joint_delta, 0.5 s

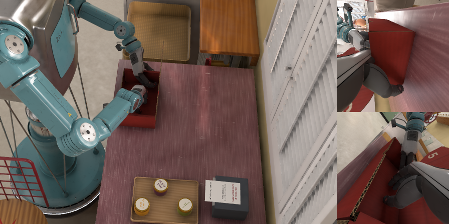R joints 51 28 -93 91 51 -26 -16, 382 -2 790, 18 8 -98, 11 99 10, 28, tips 15 26 124, 21 69 125, 4 68 125. L joints -5 19 -19 101 53 -36 -104, 413 127 796, 71 -2 -70, -1 100 -4, 33, tips 15 -23 124, 21 -71 126, 4 -71 125. Torso joints 380. Base. Camera 513 -1057 2224, -1 59 -81, 99 11 6

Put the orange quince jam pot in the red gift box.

R537580544667492398576508t502494500i500506500m500506500 L445457572699355299717504t500499500i500500499m500500500 B500500500
